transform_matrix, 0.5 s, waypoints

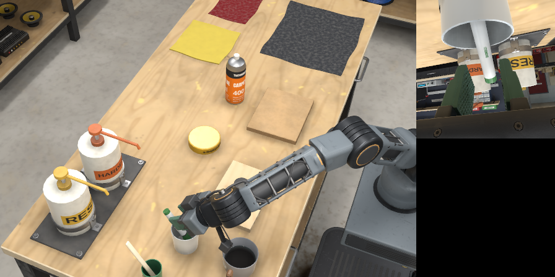R 561 448 121, 71 -7 -70, 9 100 0, 33. Camera 184 1135 1266, 27 -62 -74, -92 -40 0
matrix: -0.693 0.094 0.715 0.561 0.067 0.996 -0.066 0.448 -0.718 0.002 -0.696 0.121; gripper: 0.033

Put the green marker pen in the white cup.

matrix: -0.694 0.065 0.717 0.536 0.046 0.998 -0.045 0.451 -0.718 0.002 -0.696 0.202; gripper: 0.073
